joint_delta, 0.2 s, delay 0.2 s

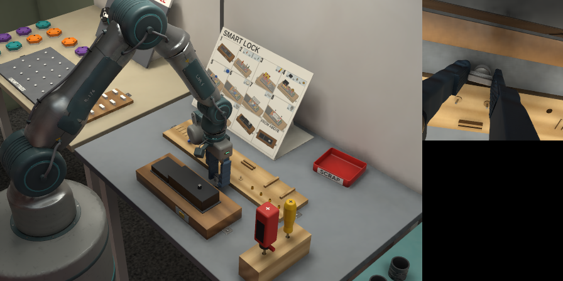R joints 19 42 110 0 28 -1, 516 -166 29, -1 0 -100, 30 96 0, 36. Torso joints 249. Camera -527 -959 1158, 63 49 -61, 61 -79 -1

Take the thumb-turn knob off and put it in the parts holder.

R500422500500580499490
